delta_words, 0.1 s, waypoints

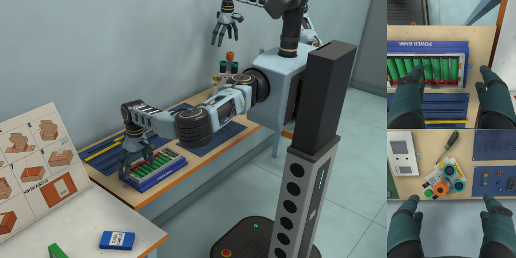R 167 584 1815, 0 100 0, -66 0 -75, 112, tips 19 -66 131, 19 66 131, -19 66 131, -19 -66 131. L -175 838 1150, 0 100 0, -66 0 -75, 102, tips 18 60 134, 19 -58 135, -19 -62 133, -19 57 134. Base. Camera 901, 2 51 86, 100 -3 0

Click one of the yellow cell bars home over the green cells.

R left 1 tipaway 0 L right 0 ccw 1 open 10t500507497i500491496m500496498r500510497 B500500500
